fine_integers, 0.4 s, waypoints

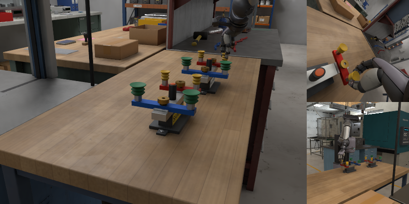R 360 -418 993, 0 0 -100, 29 -96 0, 20, tips 13 23 104, 19 55 105, 5 56 105, -8 35 47. Base. Camera 333 636 1204, 25 -90 -37, -96 -28 2
36005,-41794,99338,-31039,-4589,33,1969,1262,2335,10421,1945,5549,10509,548,5579,10488,-821,3550,4720,0,0,0

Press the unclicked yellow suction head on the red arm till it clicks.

35940,-41807,99357,-31059,-4600,12,2284,1264,2128,10422,1958,5816,10503,549,5845,10503,-821,3455,4814,9,-13,-3
